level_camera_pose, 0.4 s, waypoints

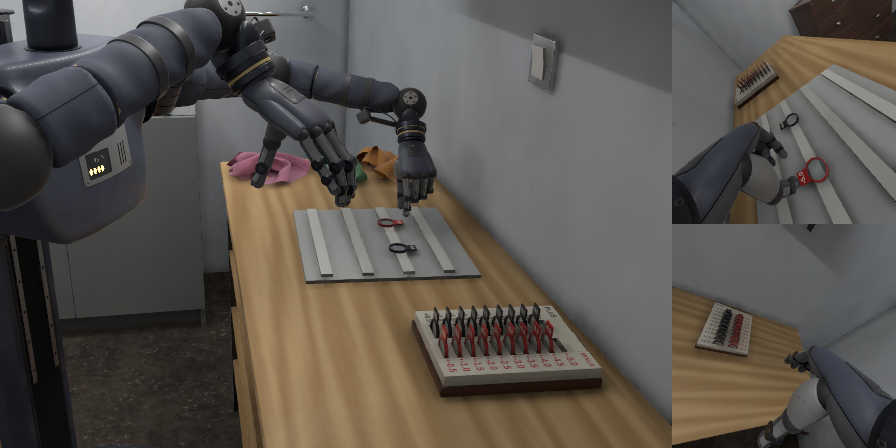R -34 313 852, 0 100 0, 95 0 -32, 96, tips 15 -12 123, 21 106 124, 4 106 125, -13 107 122, -28 104 102. L 158 568 1433, -5 100 -4, -13 3 99, 17, tips 15 -25 124, 15 -70 125, 6 -43 74, -10 -40 66, -22 -39 59. Base. Camera 627, 1 39 92, 100 -3 0
R491578463500600500595500468096t500500500i500500500m500500500r500500500l500500500 L539642608495600496487503599017t500500500i500500500m500500500r500500500l500500500 B500500500

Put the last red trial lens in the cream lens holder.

R492578463 L538644611494600496486503599016t500501500
